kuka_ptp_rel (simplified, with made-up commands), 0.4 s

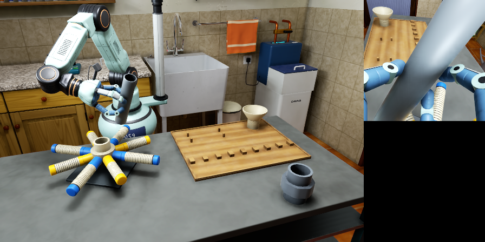R joints 35 24 97 67 92 -20, 493 -66 251, 31 89 -35, 86 -41 -30, 40, tips 0 -35 146, 18 17 143, -19 16 143. Torso joints 311. Base. Camera 1371 -152 594, -85 29 -44, 33 94 -2

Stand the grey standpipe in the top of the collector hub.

PTP_REL {A1 9.04, A2 2.87, A3 10.00, A4 21.16, A5 -0.69, A6 -24.55}
GRIP(25.5)
SET_index({index_x 0.7, index_y -1.2, index_z 0.2})
